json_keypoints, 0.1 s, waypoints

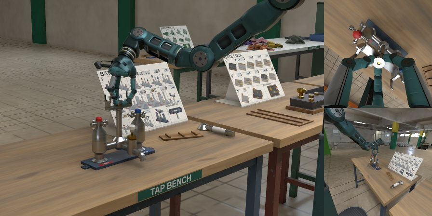R 625 98 1074, 3 17 -98, -20 -96 -17, 19, tips 0 -16 151, 18 10 152, -14 8 151. Base. Camera -235 1568 1465, 41 -88 -24, -90 -43 1
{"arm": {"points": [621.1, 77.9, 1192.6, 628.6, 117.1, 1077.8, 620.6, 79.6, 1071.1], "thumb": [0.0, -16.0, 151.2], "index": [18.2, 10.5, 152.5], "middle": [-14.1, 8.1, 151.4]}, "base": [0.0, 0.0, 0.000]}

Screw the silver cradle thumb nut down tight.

{"arm": {"points": [616.6, 78.1, 1194.7, 630.5, 107.0, 1078.5, 620.4, 86.0, 1074.4], "thumb": [0.0, 7.1, 137.2], "index": [-16.8, -9.5, 127.4], "middle": [15.3, -7.5, 128.8]}, "base": [-0.1, 0.0, -0.001]}
